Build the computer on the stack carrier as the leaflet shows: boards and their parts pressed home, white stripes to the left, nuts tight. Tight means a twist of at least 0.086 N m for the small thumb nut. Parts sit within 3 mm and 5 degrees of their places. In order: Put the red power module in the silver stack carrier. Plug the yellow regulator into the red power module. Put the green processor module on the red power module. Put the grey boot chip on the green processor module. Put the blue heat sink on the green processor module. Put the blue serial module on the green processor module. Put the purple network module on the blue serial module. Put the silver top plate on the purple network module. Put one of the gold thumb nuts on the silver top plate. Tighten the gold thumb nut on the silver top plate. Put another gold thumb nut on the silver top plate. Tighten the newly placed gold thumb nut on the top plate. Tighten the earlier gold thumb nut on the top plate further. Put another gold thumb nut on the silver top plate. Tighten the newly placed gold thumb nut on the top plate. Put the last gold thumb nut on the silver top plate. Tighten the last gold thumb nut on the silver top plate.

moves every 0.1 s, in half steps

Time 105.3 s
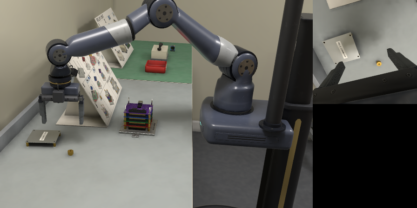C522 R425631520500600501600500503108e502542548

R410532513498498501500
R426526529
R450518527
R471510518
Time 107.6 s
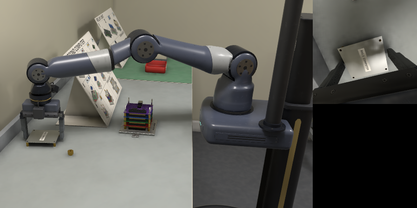C522 R410647525500600500600500504108e490571550

R503496500500500500480
hold
R501498502
hold
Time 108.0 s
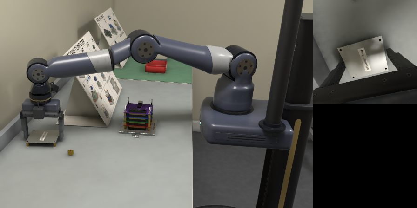C522 R410647525500600500600500504101e489571549

hold
hold
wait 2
R503484500
R509468498
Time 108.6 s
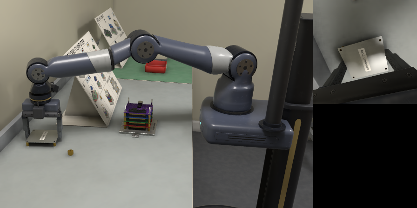C522 R410646525500600500600500504095e490571549

R528448487
R550432476500502500500
R570424472500512500500
R582428481500528500500
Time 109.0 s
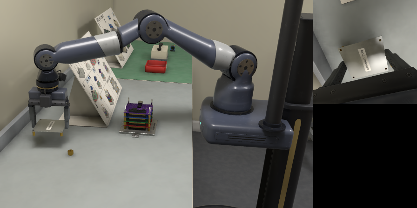C522 R420633520500600500600500499095e497551548

R583442505500558500500
R582454529500586497500
R578464543500600497500
R573472547499604498500
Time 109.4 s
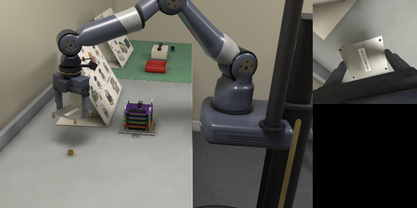C522 R437622525500600500583500444095e510530551

R573474549499604498500
R573472549500604500500
R572476548502604499500
R570480546500604497500
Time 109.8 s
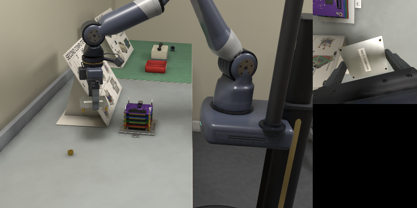C522 R453617535500600500518500402095e523517558

R569488547500602500500
R572492548500604500500
R572496548500604500500
R570500549500604500500
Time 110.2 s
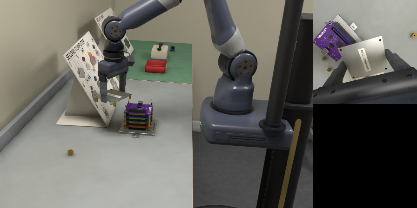C522 R468615546499600500442500418095e535508564

R569500547499602498500
R569500547499602498500
R566502544502598499500
R558506538502586499500
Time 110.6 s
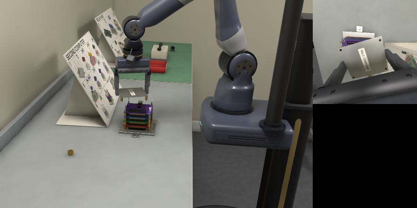C522 R483616556500600500402500482095e546503569

R537514524500554500500
R517522512500524500500
R504516505502508499500
hold
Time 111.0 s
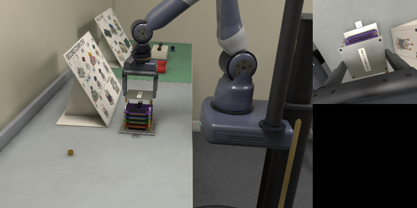C522 R488620559500600500400500509095e548503570

R500500500
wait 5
R501500502
hold
hold
hold
R499502493
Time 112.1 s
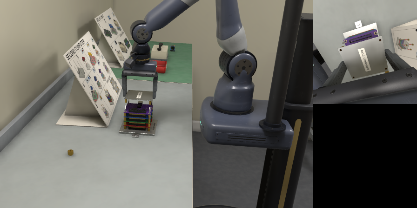C522 R488620559500600500400500508095e547503570

R499504486
R498506488
R500506497498500501500
R501508502
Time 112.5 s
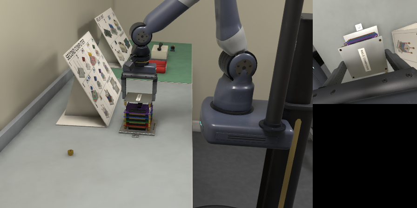C522 R488622557500600500400500508095e546503569

R501508502
R501508502
R501508502
hold
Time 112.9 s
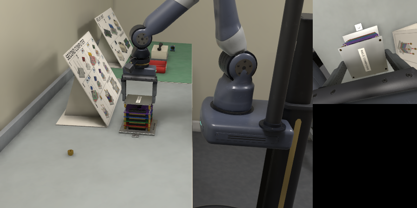C522 R488624557500600500400500508095e545504568

hold
hold
R503506500
R503514500
R501518502
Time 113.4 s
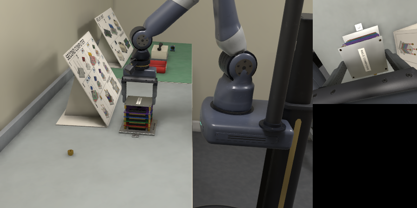C522 R488625557500600500400500508095e543504568

R501518502
R501514502
R500508500
hold
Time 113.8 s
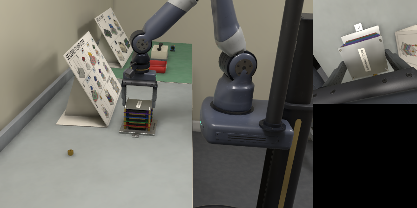C522 R488628557500600500400500508095e541505568

hold
R501500502
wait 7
R501500502500500500513
hold
hold
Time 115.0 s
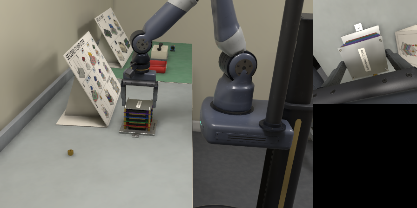C522 R488628557500600500400500508104e541505568

hold
R500496500
R500488500
R501472502500498500460
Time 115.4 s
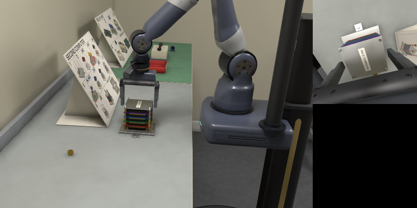C522 R488627557500600500400500508108e542505568

R501444504500494500460
R500426510500480500460
R500440523500446500460
R502468534500418500460
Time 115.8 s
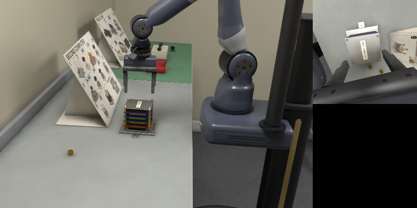C522 R488614559500600500401500487080e551501570

R501492540500406500460
R503506542500402500465
R503512542502400499500
R503512542502400499500
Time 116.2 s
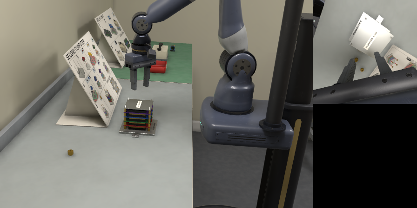C522 R488615568500600500435500424044e552501573

R501510540500400500500
R501510540500400500500
R503512542500402500500
R503512542500400500500
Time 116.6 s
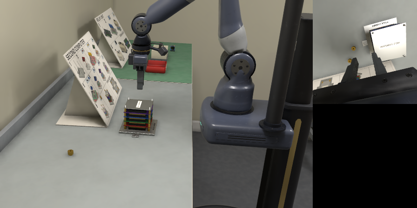C522 R488617577500600500505500400036e550502575

R503510542500400500500
R503514542500400500500
R501530540500402500500
R502548534501412502500
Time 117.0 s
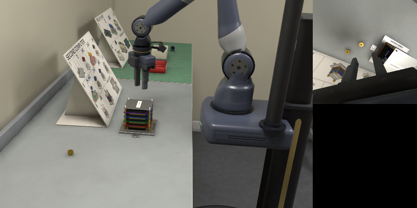C522 R488621586500600500571499430036e547503578

R503568523501442502500
R502576512500474500500
R501562504500492500500
R501536502
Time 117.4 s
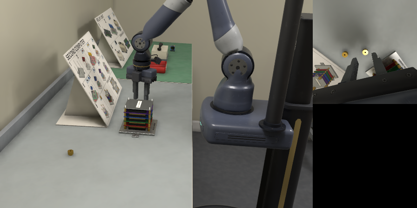C522 R489635589501600500588499452036e535508582

R502514499
hold
hold
R501500502
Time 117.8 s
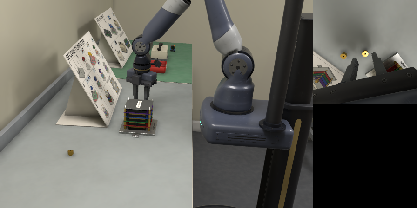C522 R489638589500600500588500452036e533509582

R501508502
R502518499
R500534497
R500544497
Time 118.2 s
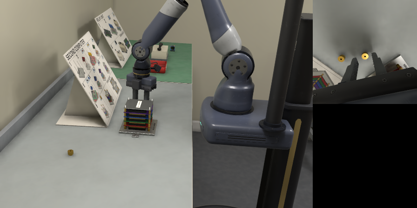C522 R488644588500600500588500452036e530511582

R502536499
R503524500
R501512502
hold
